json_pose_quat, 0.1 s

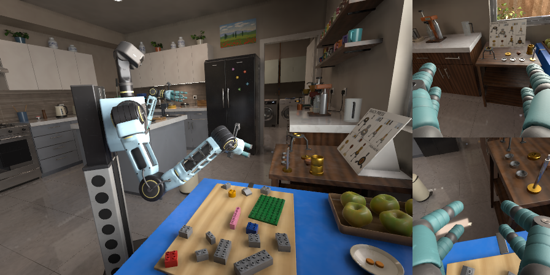R 524 -228 176, 59 66 -48, 70 -70 -10, 47, tips 19 -30 131, 19 33 132, -19 33 132, -19 -33 132. L 377 423 423, 91 -38 -19, -40 -90 -14, 112, tips 19 66 131, 19 -66 131, -19 -66 131, -19 66 131. Base. Camera 180 -997 439, 23 95 -23, 97 -25 -6
{"right": {"position": [0.524, -0.228, 0.176], "rotation": [0.235, -0.803, -0.306, -0.454], "gripper": 0.047, "thumb": [0.019, -0.030, 0.131], "index": [0.019, 0.033, 0.132], "middle": [-0.019, 0.033, 0.132], "ring": [-0.019, -0.033, 0.132]}, "left": {"position": [0.377, 0.423, 0.423], "rotation": [0.081, 0.744, -0.203, 0.632], "gripper": 0.112, "thumb": [0.019, 0.066, 0.131], "index": [0.019, -0.066, 0.131], "middle": [-0.019, -0.066, 0.131], "ring": [-0.019, 0.066, 0.131]}, "base": [0.000, 0.000, 0.000]}

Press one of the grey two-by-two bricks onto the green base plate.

{"right": {"position": [0.563, -0.284, 0.144], "rotation": [0.171, -0.843, -0.283, -0.424], "gripper": 0.030, "thumb": [0.019, -0.020, 0.129], "index": [0.019, 0.019, 0.128], "middle": [-0.019, 0.019, 0.128], "ring": [-0.019, -0.019, 0.128]}}
